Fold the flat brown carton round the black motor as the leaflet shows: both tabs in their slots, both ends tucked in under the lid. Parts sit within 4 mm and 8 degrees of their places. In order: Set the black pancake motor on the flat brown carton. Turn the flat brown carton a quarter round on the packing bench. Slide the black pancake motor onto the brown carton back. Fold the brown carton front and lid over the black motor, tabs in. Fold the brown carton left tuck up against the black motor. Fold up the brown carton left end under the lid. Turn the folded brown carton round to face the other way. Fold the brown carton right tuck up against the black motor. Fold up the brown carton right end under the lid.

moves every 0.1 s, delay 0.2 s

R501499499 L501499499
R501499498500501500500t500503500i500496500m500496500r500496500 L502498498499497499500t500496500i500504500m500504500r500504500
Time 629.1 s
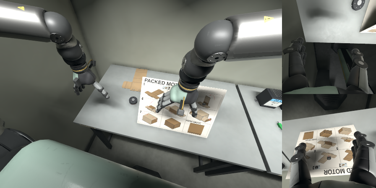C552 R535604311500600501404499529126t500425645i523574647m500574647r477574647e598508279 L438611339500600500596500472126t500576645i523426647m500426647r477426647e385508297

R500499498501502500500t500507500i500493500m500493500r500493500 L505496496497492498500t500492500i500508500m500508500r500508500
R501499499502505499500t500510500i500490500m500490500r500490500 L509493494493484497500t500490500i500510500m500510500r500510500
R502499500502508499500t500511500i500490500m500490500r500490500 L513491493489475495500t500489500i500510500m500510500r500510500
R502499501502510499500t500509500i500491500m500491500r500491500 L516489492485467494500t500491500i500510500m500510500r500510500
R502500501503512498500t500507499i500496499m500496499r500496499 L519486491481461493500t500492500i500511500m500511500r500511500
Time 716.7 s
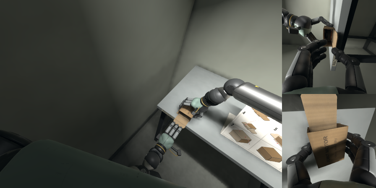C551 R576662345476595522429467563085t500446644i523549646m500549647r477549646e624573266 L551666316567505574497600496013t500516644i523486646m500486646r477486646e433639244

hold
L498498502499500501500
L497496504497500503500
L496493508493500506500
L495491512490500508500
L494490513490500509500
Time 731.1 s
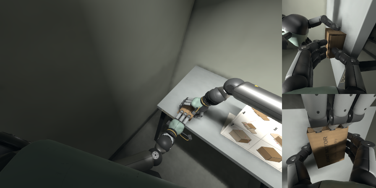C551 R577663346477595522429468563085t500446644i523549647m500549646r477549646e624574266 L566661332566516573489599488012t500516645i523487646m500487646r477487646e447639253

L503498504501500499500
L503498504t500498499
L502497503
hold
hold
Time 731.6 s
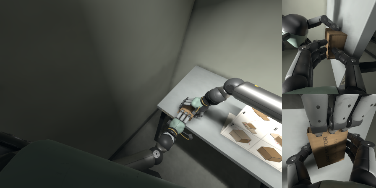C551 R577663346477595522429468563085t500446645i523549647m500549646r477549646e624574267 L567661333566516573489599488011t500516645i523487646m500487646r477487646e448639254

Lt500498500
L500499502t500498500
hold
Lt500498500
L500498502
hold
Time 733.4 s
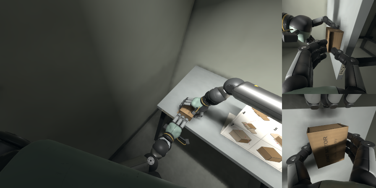C551 R577663346477595522429468563085t500446645i523549647m500549646r477549646e624573266 L559659325567516573489599489010t500514645i523487646m500487646r477487646e440639248

L487497487
hold
L498500498
hold
hold
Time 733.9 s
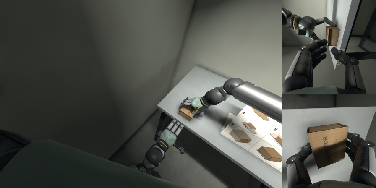C551 R577663346477595522429468563085t500446645i523549647m500549646r477549646e624574267 L552658316567516573490599488010t500515645i523487646m500487646r477487646e431638241

R498503499t500525499i500488500m500488500r500488500
R499501500t500508500i500496500m500496500r500496500
Rt500499500i500501500m500501500r500501500
hold
R499500499501501501500i500501500m500501500r500501500 L499499499
R499499499t500499500i500501500m500501500r500501500
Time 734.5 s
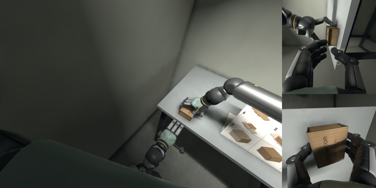C551 R577663346477595521429468563087t500445644i523550646m500550646r477550646e624573267 L551658316567515573490599489010t500515645i523487646m500487646r477487646e431638241

R499498500t500498500i500503500m500503500r500503500
R499496500t500495500i500507500m500507500r500507500
R499491500t500492500i500509500m500509500r500509500
R499485499i500508500m500508501r500508500
R499476499t500497500i500504500m500504501
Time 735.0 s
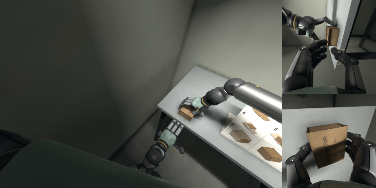C551 R577662346476594522430467563094t500442644i523553647m500554646r477553646e624573266 L551657315567515573490599489010t500515645i523487646m500487646r477487646e431638241

R499468499
R499463500
R499465500
R499472500
R499481499
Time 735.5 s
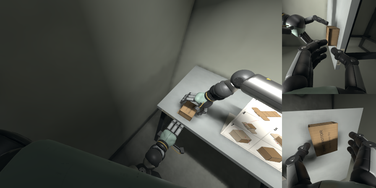C551 R577649346476594523430467563106t500437644i523560647m500561647r477561646e626568265 L551658315567515573490599489010t500515645i523487646m500487646r477487646e431638241

R499491499
hold
hold
hold
hold
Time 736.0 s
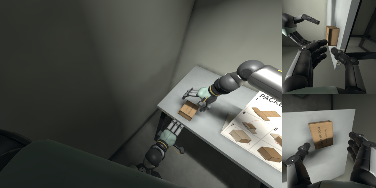C551 R577640346476594522430467563106t500437644i523560647m500561647r477561646e627564265 L551658315567515573490599489010t500515645i523487646m500487646r477487646e431638241

hold
R498499500
hold
hold
hold
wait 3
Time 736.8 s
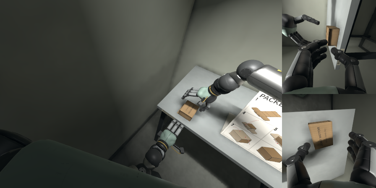C551 R577640346476594522430467563106t500437644i523560647m500561647r477561646e627564265 L551658315567515573490599489010t500515645i523487646m500487646r477487646e431638241

hold
hold
hold
hold
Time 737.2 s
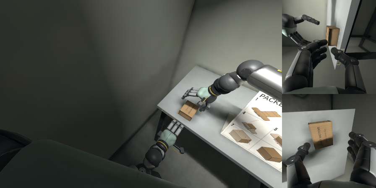C551 R577640346476594522430467563106t500437644i523560647m500561647r477561646e627564265 L551658315567515573490599489010t500515645i523487646m500487646r477487646e431638241

hold
hold
hold
hold
hold
hold
R498499499
done
